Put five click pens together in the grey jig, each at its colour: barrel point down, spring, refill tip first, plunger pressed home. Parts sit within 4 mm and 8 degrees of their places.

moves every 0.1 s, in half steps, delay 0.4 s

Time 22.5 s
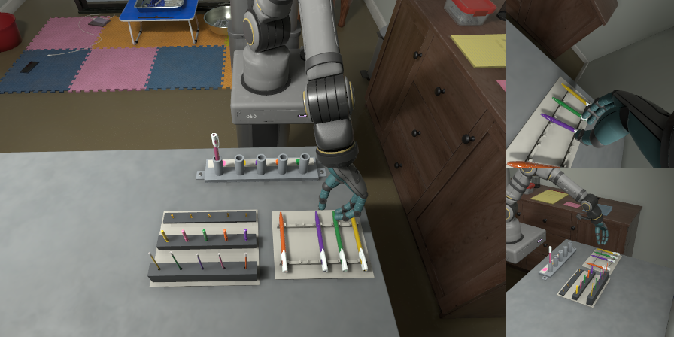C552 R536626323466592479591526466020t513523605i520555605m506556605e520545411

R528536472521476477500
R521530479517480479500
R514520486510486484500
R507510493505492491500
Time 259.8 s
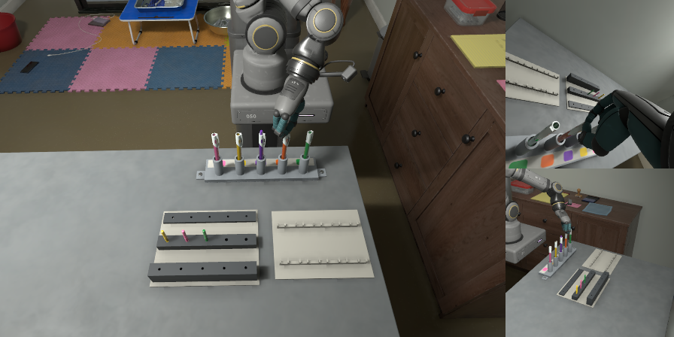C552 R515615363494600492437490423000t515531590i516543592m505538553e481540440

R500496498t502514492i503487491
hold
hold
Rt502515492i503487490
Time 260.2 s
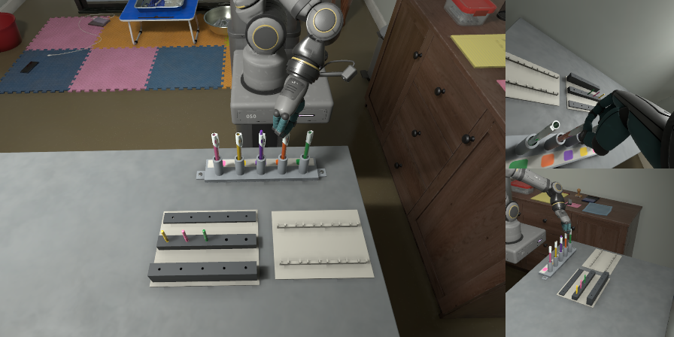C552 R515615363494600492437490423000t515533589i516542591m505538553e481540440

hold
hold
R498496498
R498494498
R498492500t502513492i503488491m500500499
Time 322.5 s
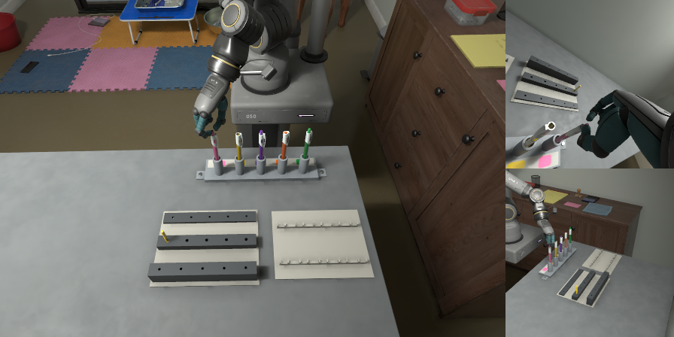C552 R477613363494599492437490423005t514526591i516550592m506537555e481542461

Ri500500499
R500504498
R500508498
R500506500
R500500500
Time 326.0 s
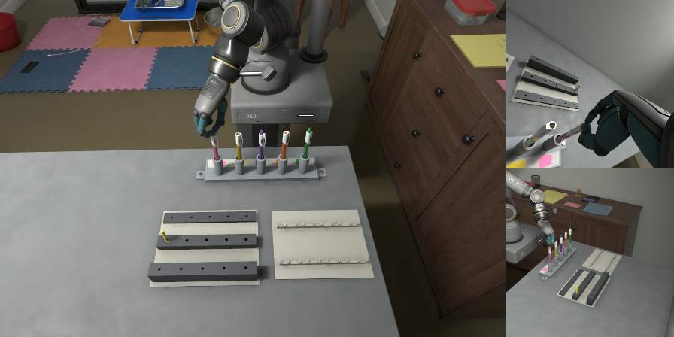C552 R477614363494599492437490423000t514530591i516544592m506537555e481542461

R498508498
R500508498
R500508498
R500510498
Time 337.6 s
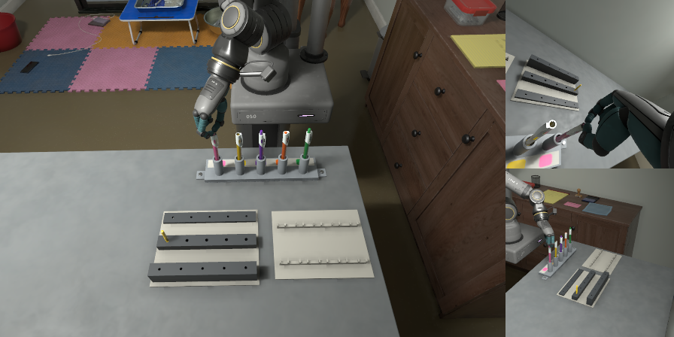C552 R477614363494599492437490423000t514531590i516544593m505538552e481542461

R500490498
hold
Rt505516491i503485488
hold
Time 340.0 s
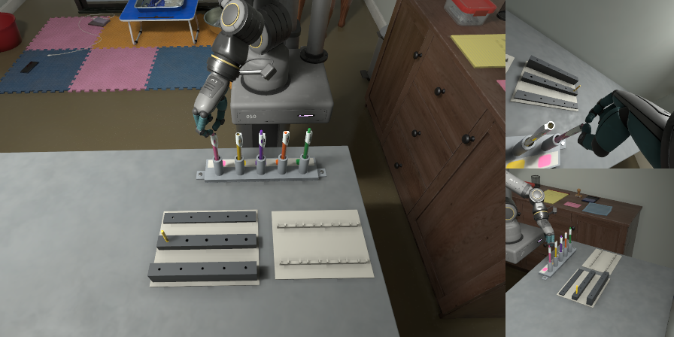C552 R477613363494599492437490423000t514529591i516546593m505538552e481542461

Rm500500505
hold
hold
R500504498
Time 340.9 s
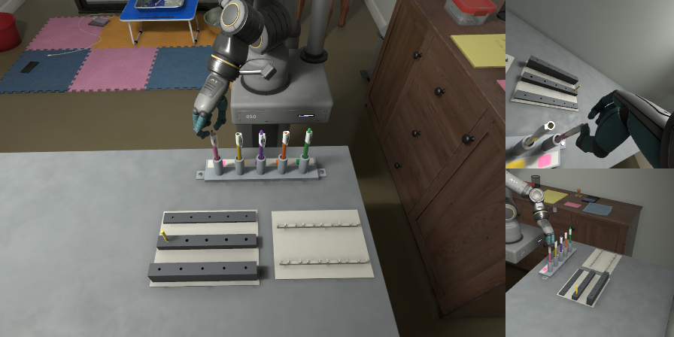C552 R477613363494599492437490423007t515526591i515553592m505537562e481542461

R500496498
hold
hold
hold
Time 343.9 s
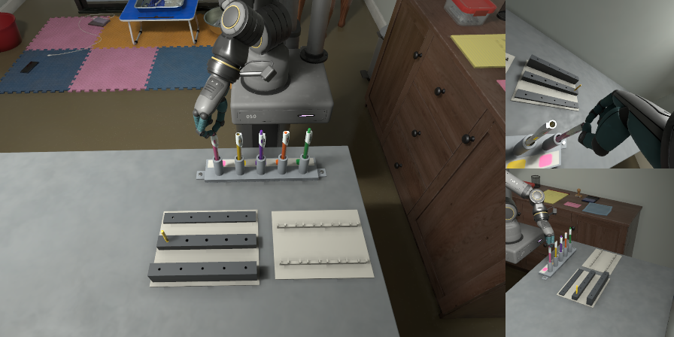C552 R477614363494599492437490423000t515531591i516545592m505537555e481542461

R500506498
hold
R500506498
hold
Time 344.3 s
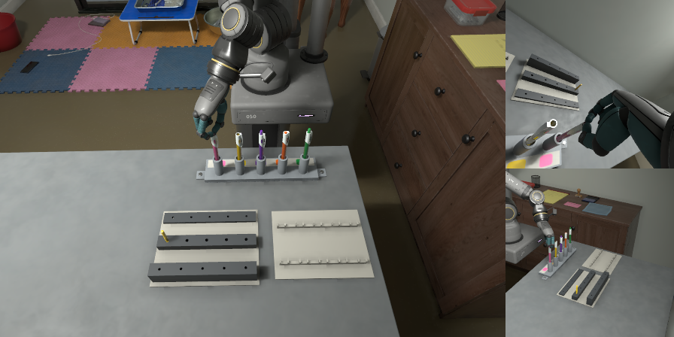C552 R477615363494599492437490423000t514531591i516544592m505538553e481542460

R500508500
hold
hold
hold
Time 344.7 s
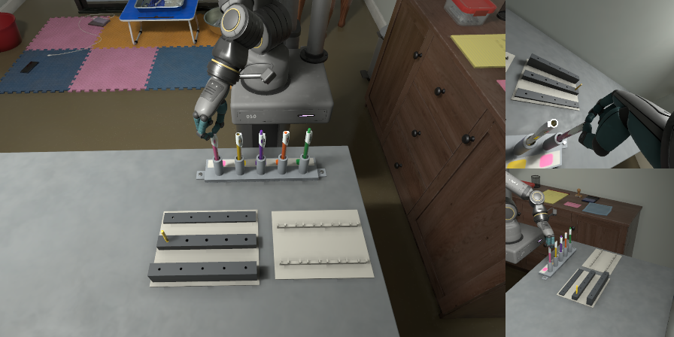C552 R477615363494599492437490423000t514531590i516545592m505538553e481542460

R500504498
R500500498
R500498498
R500496498
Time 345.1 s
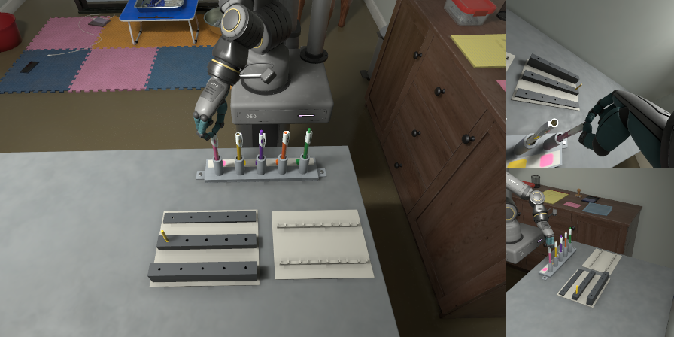C552 R477615363494599492437490423000t514531590i516545592m505538553e481542460

hold
hold
Rt504516491
hold
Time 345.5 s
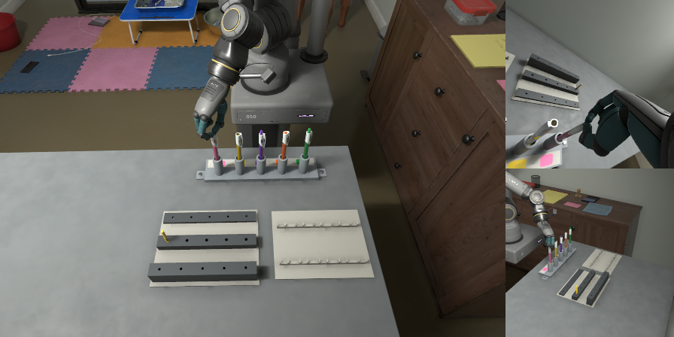C552 R477615363494599492437490423000t513531590i516544592m505538553e481542460

hold
R498496498
R498494498
R500492500
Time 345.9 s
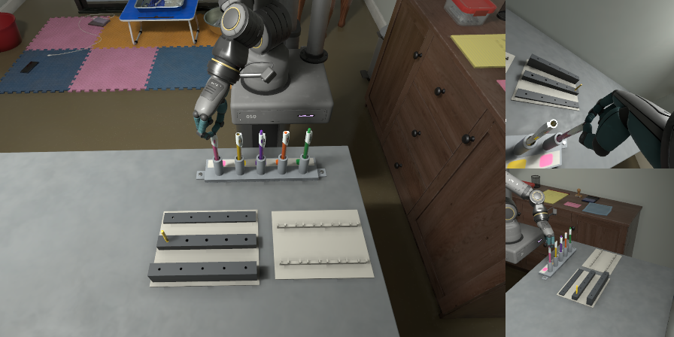C552 R477615363494599492437490423000t513531590i516545592m505538553e481542460

R500492500
R500492498
R500492498
R500492498
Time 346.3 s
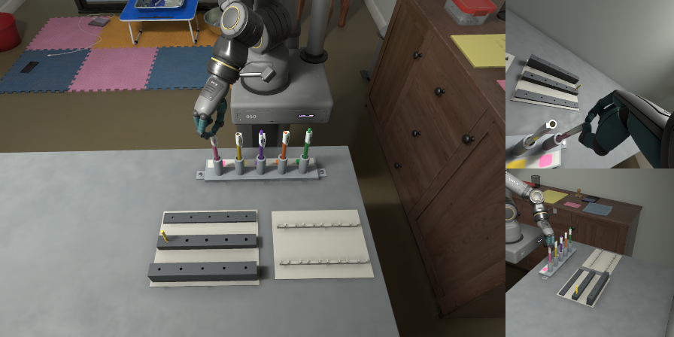C552 R477614363494599492437490423000t514531591i516545593m505538553e481542461

R500492500t502514492i502487491
hold
R500496498
Rt503514491i503487490
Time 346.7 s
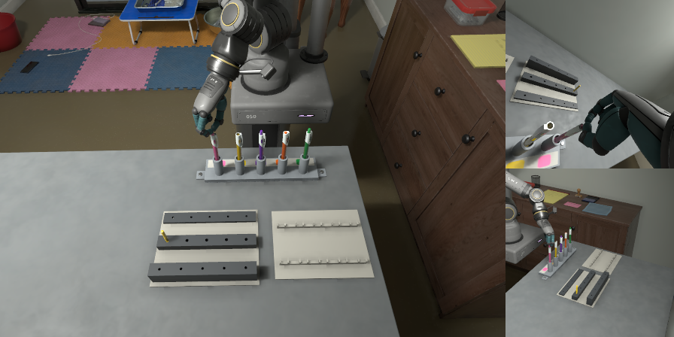C552 R477613363494599492437490423000t515534590i517541590m505538553e480543461

Rt503515491
hold
Rt503514491
Rt502508494i502493494m500500502
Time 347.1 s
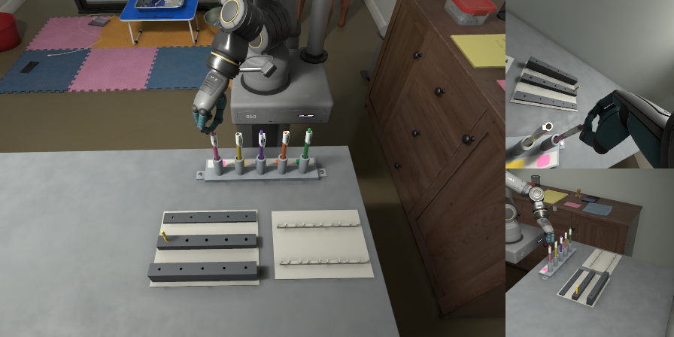C552 R477612363494599492437490423000t514534590i517541591m505538553e480543462

Rt501498498i500504499m500499506
Rt500491500i499512501m500499505
Rt500490501i499513501m500499507
hold
Rt500496501m500500504
Rt500499500i499501500
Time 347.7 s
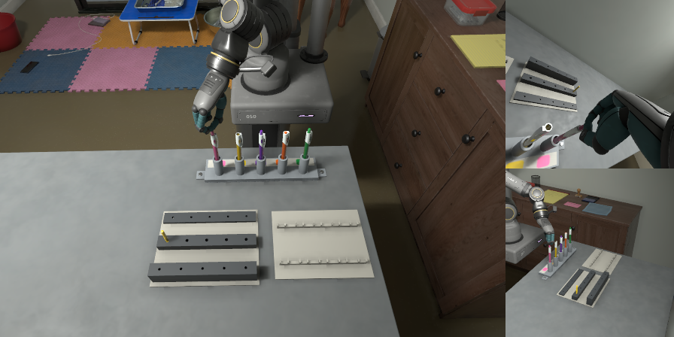C552 R477612363494599492437490423000t515533589i516543590m505537556e480543462

hold
R498502498i500499500
R498504498
R500506498t500501500i500499500
R500510498i500499500
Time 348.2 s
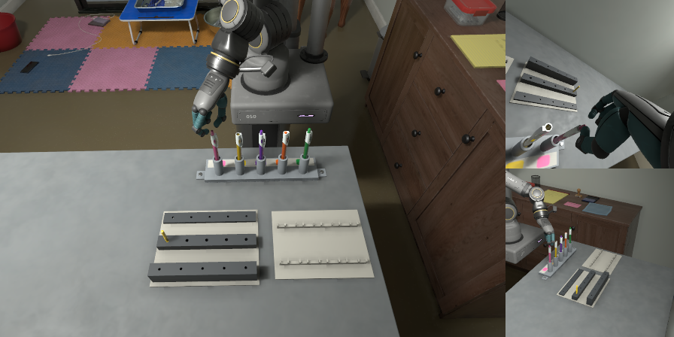C552 R477612363494599492437490423008t514525590i515555591m505536562e480543462

R500512498
R500512498
hold
R500500500
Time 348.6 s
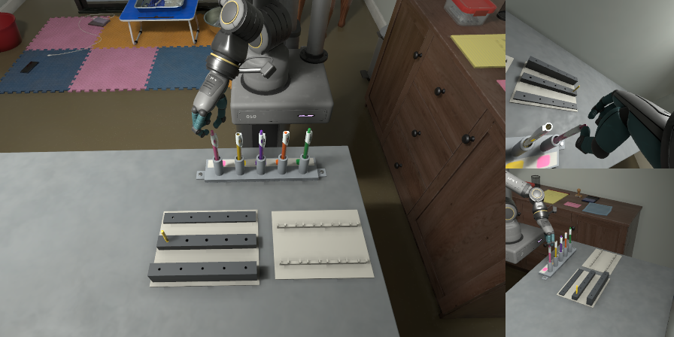C552 R477612363494599492437490423008t514525590i515554591m505536562e480543461

hold
R498494498
R498496498
hold
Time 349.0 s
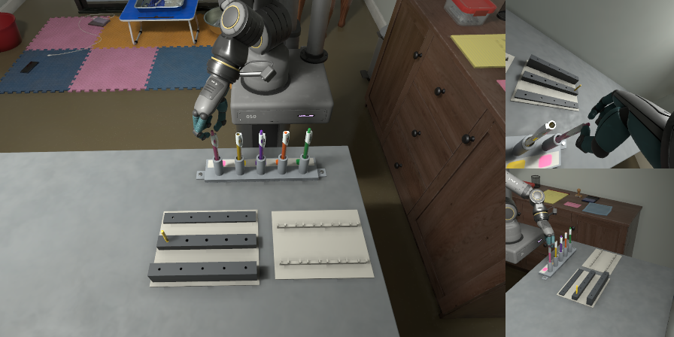C552 R477614363494599492437490423007t514526590i515553591m505536562e481542461

hold
Rt500501500i500497500
Rt500504500i500495500
hold
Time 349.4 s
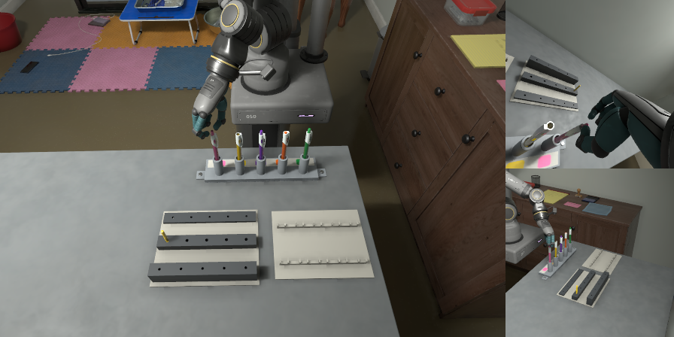C552 R477613363494599492437490423007t514526590i515553591m505536562e481542461

Ri500495500
Rt500502500i500495500
Rt500502500i500495500
Rt500503500i501495500
Rt500504500
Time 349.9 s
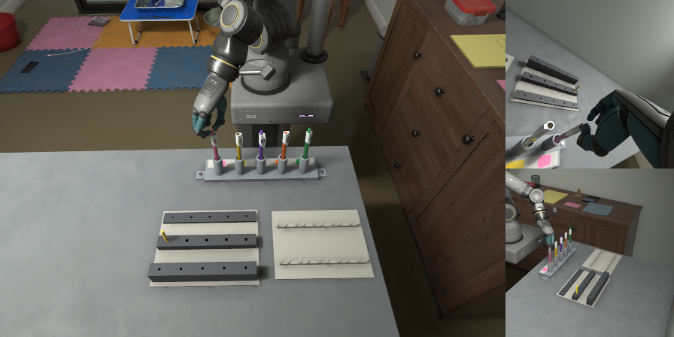C552 R477613363494599492437490423002t514529590i515549592m505536562e481542461

Rt500499500i500499500
Rt500502499i500497498m500500499
Rt500502498m500500497
Rt501504498i501496498
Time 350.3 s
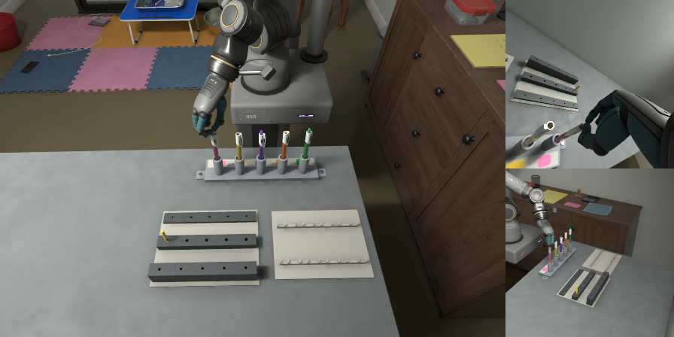C552 R477613363494599492437490423000t514530591i516545592m505536562e481542461

Rm500500497
Rm500500497
hold
Ri500496497m500500498
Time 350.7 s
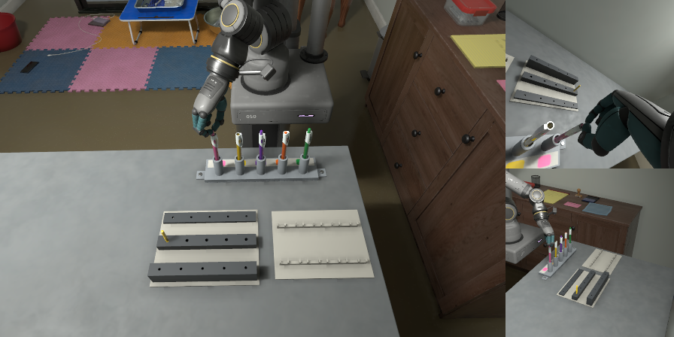C552 R477613363494599492437490423000t514530591i516544592m506537561e481542461

R500502498t501509496i502492495
R500504498t502514492i503487491m500501498
R500508498t502516490i504485489m500500498
R500508498m500500498
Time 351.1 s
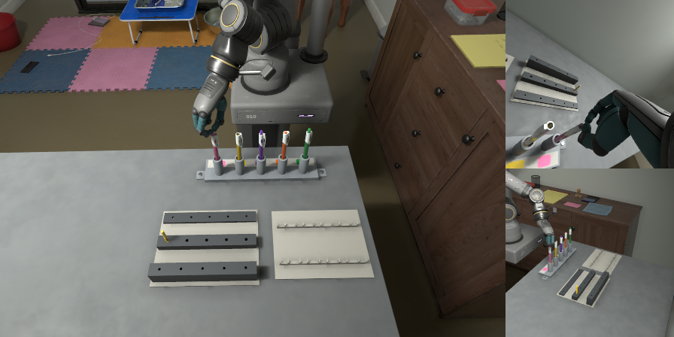C552 R477613363494599492437490423000t515530591i516544592m506537557e481542461

R500508498m500500498
R500508498
Rm500501498
R500506498
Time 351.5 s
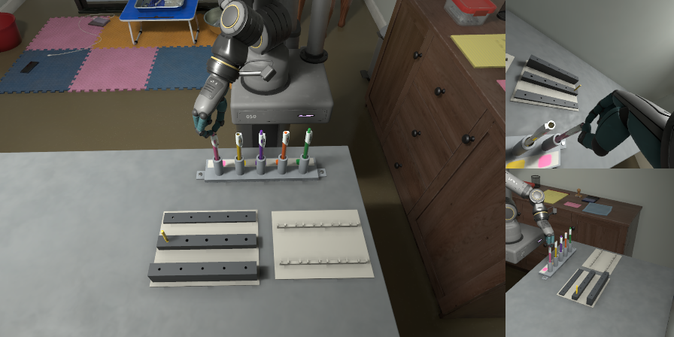C552 R477614363494599492437490423000t515530591i516544592m506537555e481542461

R500506498
R500508498
R498508500
R498508500
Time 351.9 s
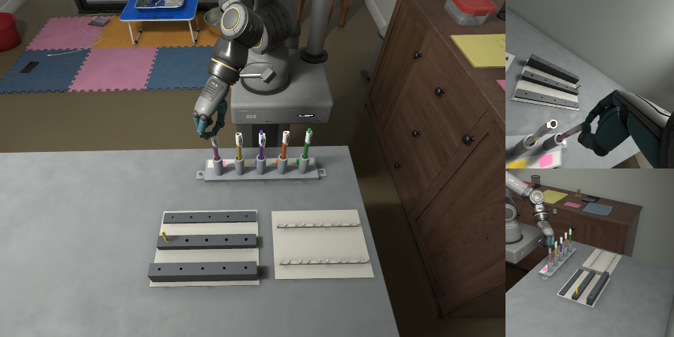C552 R477615363494599492437490423000t515531591i516544592m506538553e482542460

hold
R500508498
hold
hold
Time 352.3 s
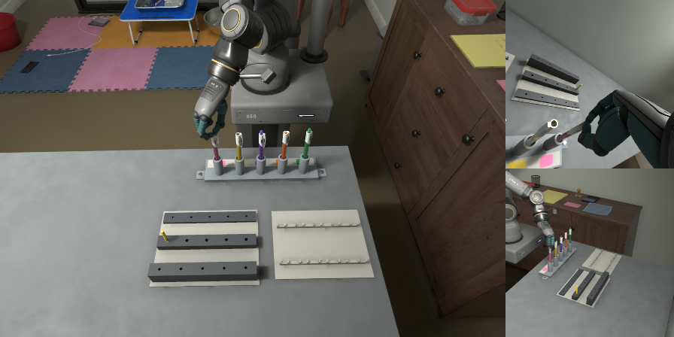C552 R477615363494599492437490423000t515531590i516544592m506538553e482542460

R498504498
R498500498
R498498498
R500498498
Re492502501
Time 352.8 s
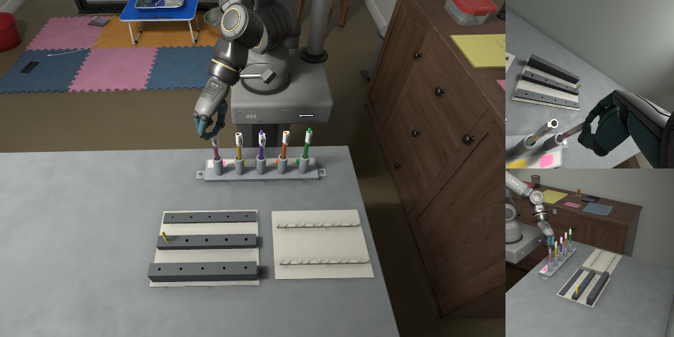C552 R477615363494599492437490423000t515531590i516544592m506538553e482542460

hold
hold
hold
R500498498
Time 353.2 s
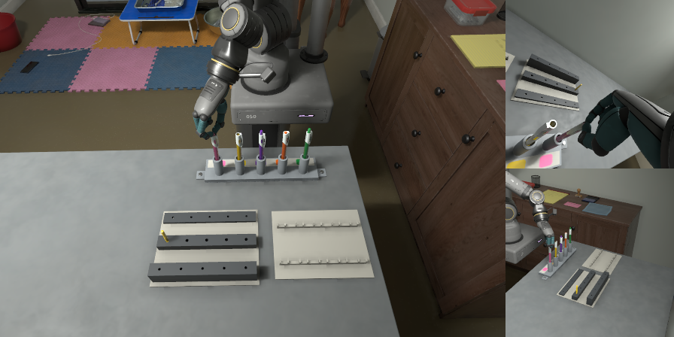C552 R477615363494599492437490423000t515531591i516544592m506538553e482542460

R500494498
R500494498
R500494500
R500492500
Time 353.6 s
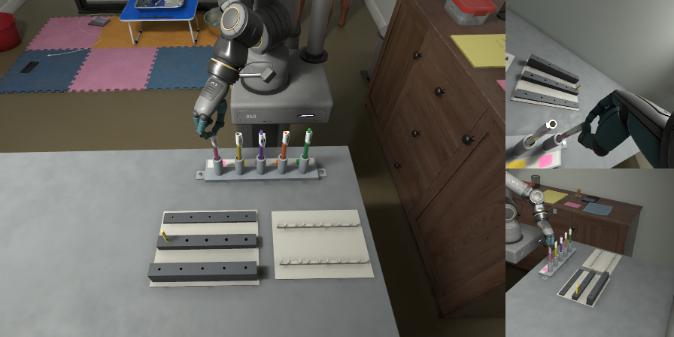C552 R477615363494599492437490423000t515531591i516544592m506538553e481542460

R500492498
R500490498
R500490498
hold
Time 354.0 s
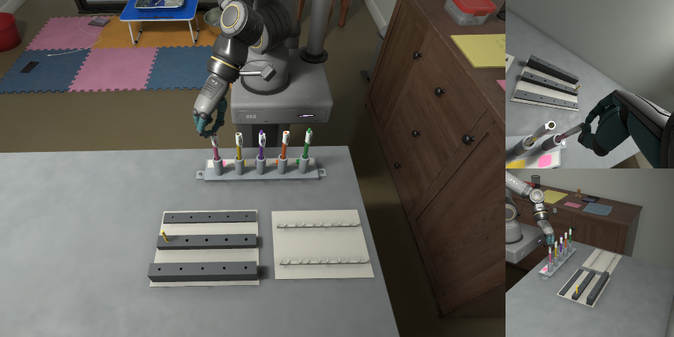C552 R477614363494599492437490423000t515531591i516544592m506538553e480543461

hold
hold
hold
R500506498
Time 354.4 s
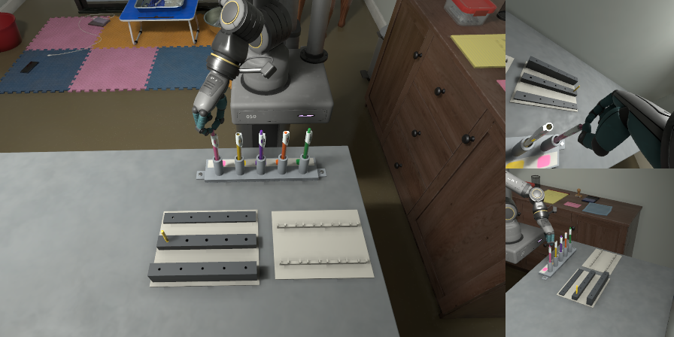C552 R477612363494599492437490423000t515531591i516544592m506538553e480543462

R500510498
R500510498
R500506498t502512494i503488492
Rt500504498i501496497
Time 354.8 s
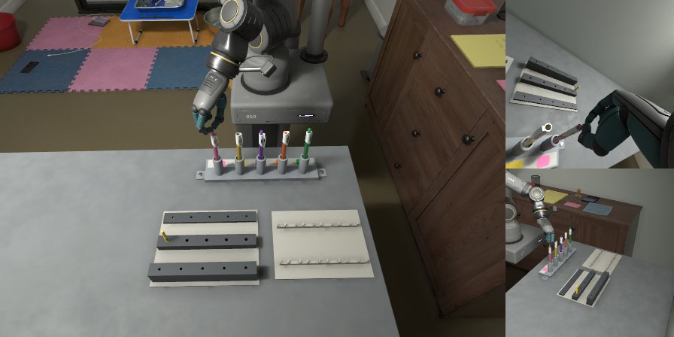C552 R477612363494599492437490423000t515531591i516544592m506538553e480543462

Rt500499500i500501500
Rt500498500
Rt500497500i500502500
Rt500497500i499503500
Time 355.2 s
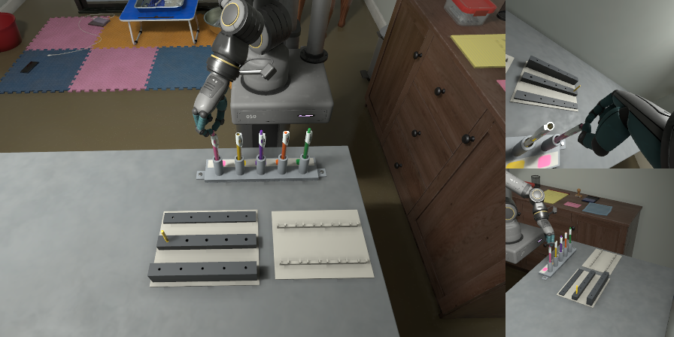C552 R477613363494599492437490423000t515531591i516544592m506538553e480543461

Rt500494500i499509500m500499504
Rt500497500m500498506
Ri499506500m500499507
Rm500500505
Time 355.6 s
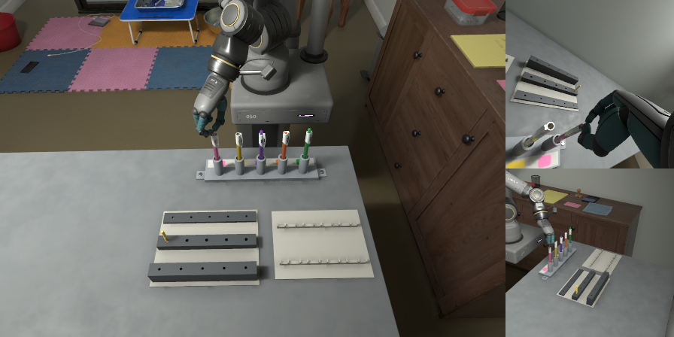C552 R477613363494599492437490423000t515529591i516545592m506538553e481543461

Rt500501500m500501504
hold
Ri500499499
R500504498
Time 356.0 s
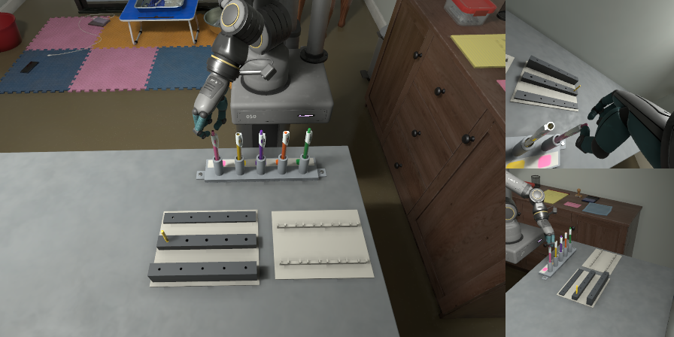C552 R477613363494599492437490423007t515525591i515553592m506536558e481543461

R498508500
R498506500
R498500500
R500496498
R500494498
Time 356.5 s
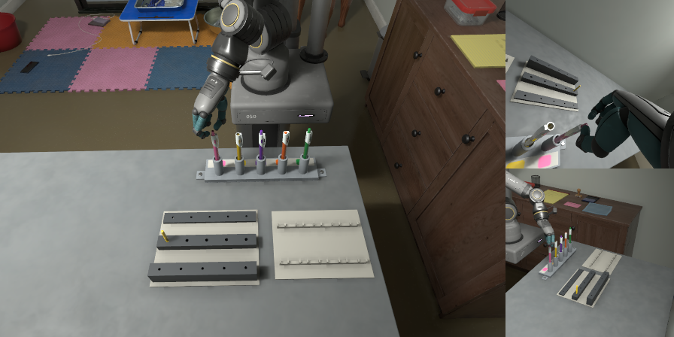C552 R477613363494599492437490423007t515526591i515553592m506537562e481542461

hold
hold
hold
R500504498
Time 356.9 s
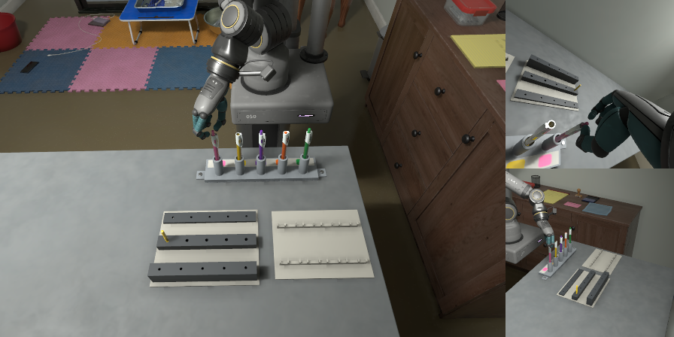C552 R477614363494599492437490423007t515526591i515553591m506537562e481542461

R501506496
hold
R502500498
R500496498
R500494498
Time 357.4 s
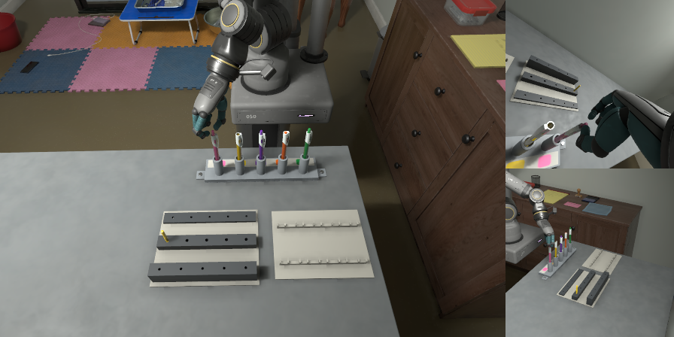C552 R477613363494599492437490423007t515526591i515553591m506537562e481542461

hold
hold
hold
Rt500502500i500497500
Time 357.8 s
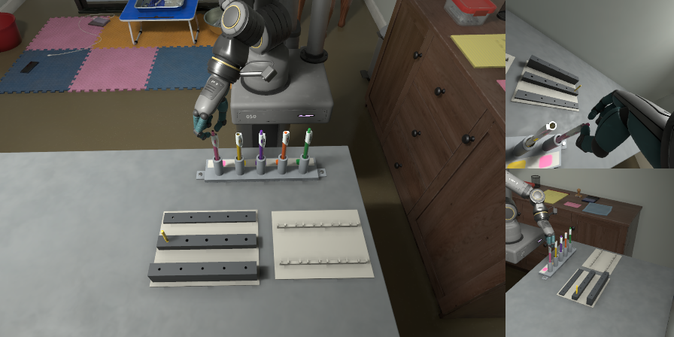C552 R477614363494599492437490423007t515526591i515553591m506537562e481542460

Rt500504500i501495500
hold
Rt500503500i501495500
Rt500503500i500495500
Rt500503500i500495500
Rt500503500i500495500
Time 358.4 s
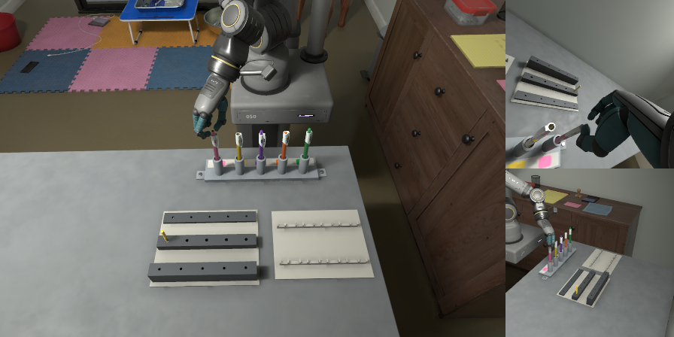C552 R477613363494599492437490423004t515527591i515551592m506537562e481542461

Rt500499500i500499500
Rt500502498i500498498
Rt501503497i501497497m500500497
Rt501504498
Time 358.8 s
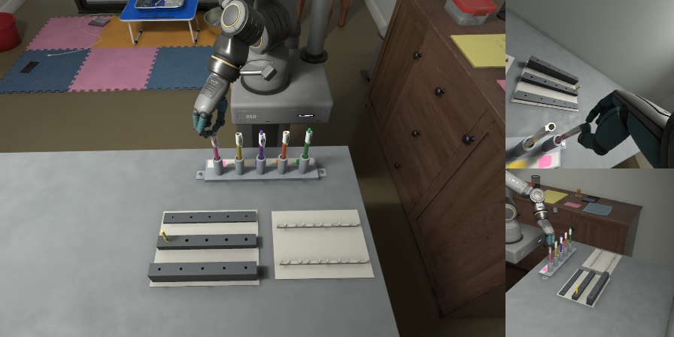C552 R477613363494599492437490423000t515531591i516545592m506537562e481542461

hold
Rm500500497
hold
Rm500500497
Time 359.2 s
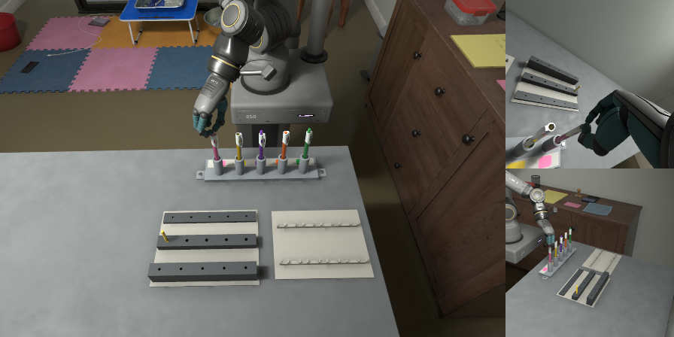C552 R477613363494599492437490423000t515531591i516545592m506537561e481542461

hold
hold
R498502500t500505498i500495498
R498506500t501510495i502491495
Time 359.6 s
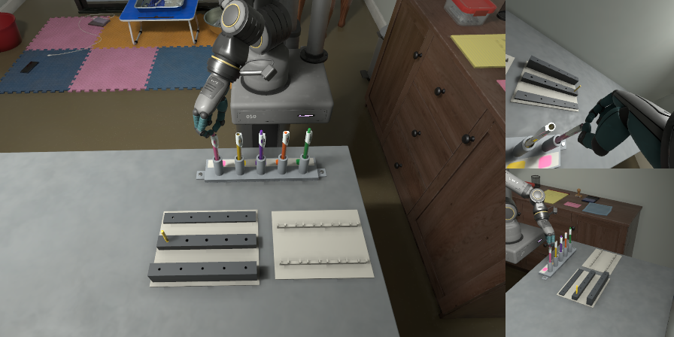C552 R477613363494599492437490423000t515531591i516545592m506537558e481542461

R500508498t502515491i503486491m500500499
R500508498t502516491i503486490m500500498
R500508498
R500508498m500501498
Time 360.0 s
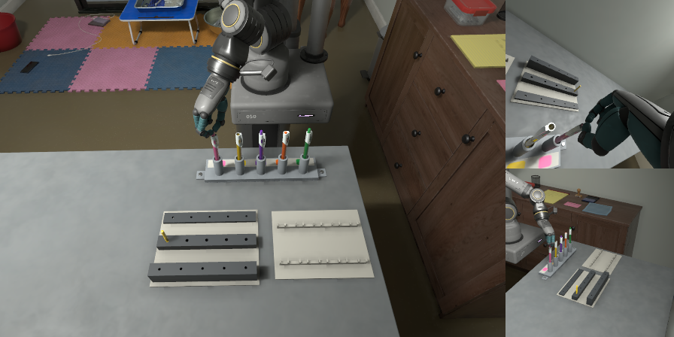C552 R477613363494599492437490423000t515531591i516545592m506537556e481542461

R500508498t503516490i503485489
hold
R498506498
R498506498
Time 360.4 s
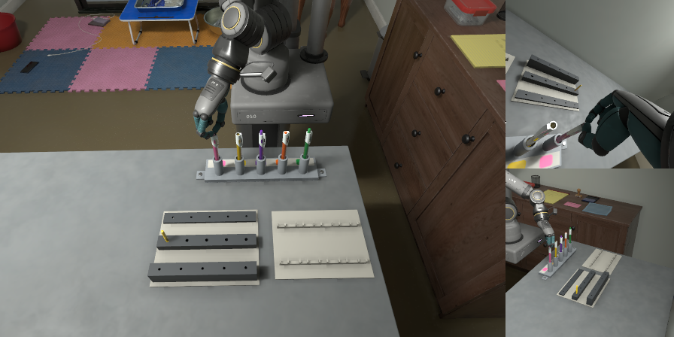C552 R477614363494599492437490423000t514531591i516545592m506537554e481542460

R500508498
R500508498
hold
hold
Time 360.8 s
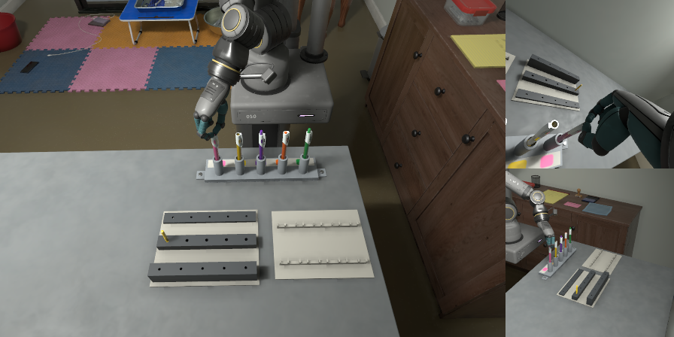C552 R477615363494599492437490423000t515531591i516545592m506538553e482542460

R498504500
R498500500
R500498498
R500496498
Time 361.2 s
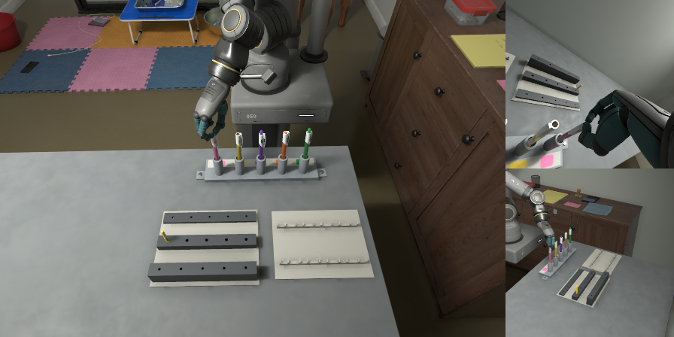C552 R477615363494599492437490423000t514531590i516545592m506538553e482541460

hold
hold
hold
hold
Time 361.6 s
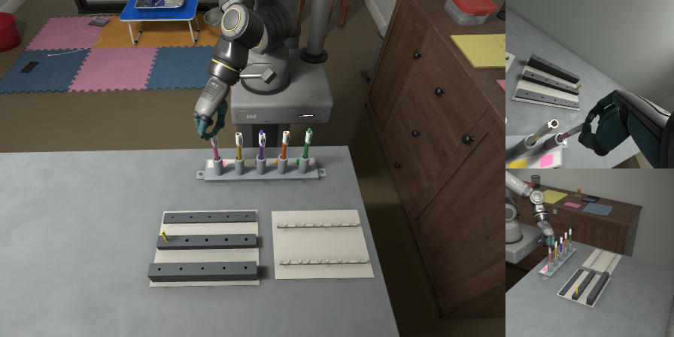C552 R477615363494599492437490423000t514531590i516545592m506538553e482542460

R500498498
R500496498
R500494498
R498494498
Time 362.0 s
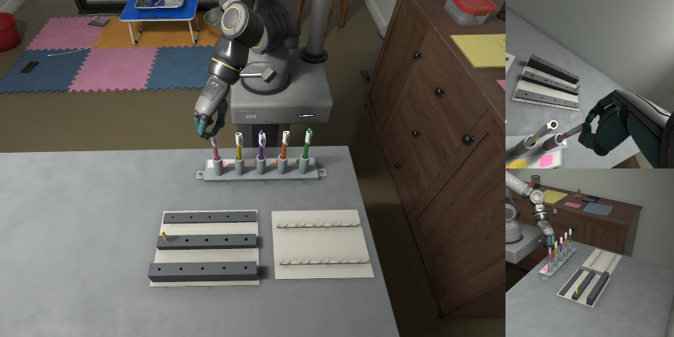C552 R477615363494599492437490423000t514531590i516545592m506538553e482542460

R498492498e490506503
R500490498
R500490498
R500492498
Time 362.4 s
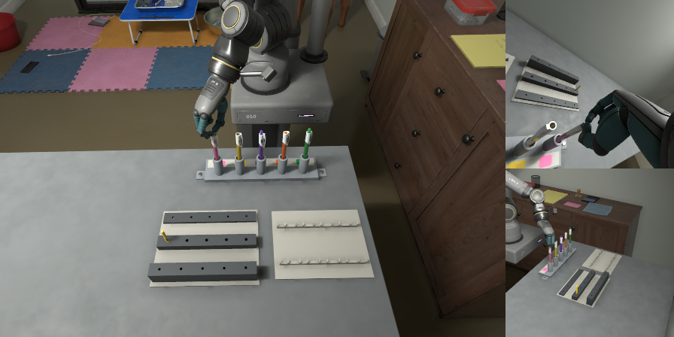C552 R477614363494599492437490423000t514531591i516545592m506538553e481542460

R500494498
hold
hold
hold
